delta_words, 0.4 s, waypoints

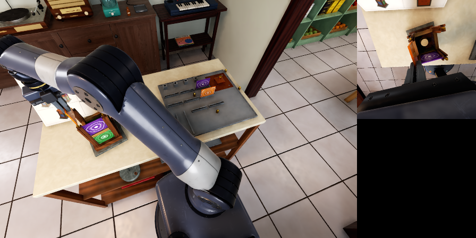R -419 470 352, 2 100 -3, 83 0 55, 4. Base. Camera 757, 0 84 55, 100 0 0

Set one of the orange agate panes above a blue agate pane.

R right 1 down 36 near 1 tipaway 1 tipleft 1 close 4 B500500500
